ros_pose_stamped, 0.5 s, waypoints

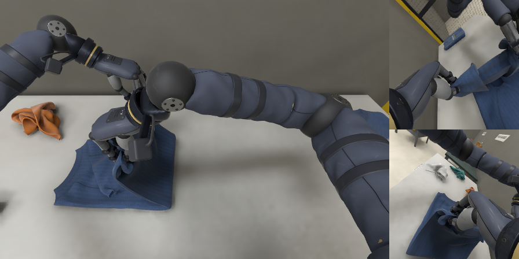R 355 166 1027, 1 14 -99, 10 99 14, 4, tips 15 32 124, 22 51 126, 4 51 127, -13 48 123, -28 87 110. L 549 167 1029, 1 -16 -99, -5 99 -16, 3, tips 15 -34 125, 21 -52 126, 6 -52 126, -12 -48 122, -27 -88 110. Base. Head 0 48. Camera 129 0 1365, 67 0 -74, 0 -100 0
right_pose: {position: {x: 0.3547, y: 0.1664, z: 1.0274}, orientation: {x: 0.049, y: 0.996, z: 0.071, w: 0.002}}
right_gripper: {position: 0.0041}
right_thumb: {thumb_x: 0.0148, thumb_y: 0.0315, thumb_z: 0.1243}
right_index: {index_x: 0.0218, index_y: 0.0505, index_z: 0.1257}
right_middle: {middle_x: 0.0042, middle_y: 0.0507, middle_z: 0.1267}
right_ring: {ring_x: -0.0131, ring_y: 0.0485, ring_z: 0.1227}
right_little: {little_x: -0.0278, little_y: 0.0872, little_z: 0.1098}
left_pose: {position: {x: 0.5495, y: 0.1674, z: 1.0287}, orientation: {x: -0.025, y: 0.997, z: -0.079, w: 0.003}}
left_gripper: {position: 0.0026}
left_thumb: {thumb_x: 0.0152, thumb_y: -0.0343, thumb_z: 0.1249}
left_index: {index_x: 0.0213, index_y: -0.0520, index_z: 0.1262}
left_middle: {middle_x: 0.0055, middle_y: -0.0519, middle_z: 0.1259}
left_ring: {ring_x: -0.0123, ring_y: -0.0477, ring_z: 0.1222}
left_little: {little_x: -0.0274, little_y: -0.0882, little_z: 0.1095}
base: {forward: 0.0000, left: 0.0000, turn_left: 0.000}
head: {pan: 0.000, tilt: 0.839}

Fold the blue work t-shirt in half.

right_pose: {position: {x: 0.3548, y: 0.2454, z: 0.9897}, orientation: {x: 0.050, y: 0.997, z: 0.064, w: 0.002}}
right_gripper: {position: 0.0000}
right_thumb: {thumb_x: 0.0205, thumb_y: 0.0722, thumb_z: 0.1043}
right_index: {index_x: 0.0185, index_y: 0.0277, index_z: 0.1140}
right_middle: {middle_x: 0.0052, middle_y: 0.0373, middle_z: 0.1193}
right_ring: {ring_x: -0.0125, ring_y: 0.0478, ring_z: 0.1215}
right_little: {little_x: -0.0271, little_y: 0.0887, little_z: 0.1097}
left_pose: {position: {x: 0.5500, y: 0.2476, z: 0.9911}, orientation: {x: -0.022, y: 0.993, z: -0.120, w: 0.003}}
left_gripper: {position: 0.0000}
left_thumb: {thumb_x: 0.0207, thumb_y: -0.0755, thumb_z: 0.1032}
left_index: {index_x: 0.0185, index_y: -0.0270, index_z: 0.1135}
left_middle: {middle_x: 0.0045, middle_y: -0.0391, middle_z: 0.1190}
left_ring: {ring_x: -0.0123, ring_y: -0.0476, ring_z: 0.1218}
left_little: {little_x: -0.0279, little_y: -0.0877, little_z: 0.1100}
base: {forward: 0.0006, left: 0.0000, turn_left: 0.000}
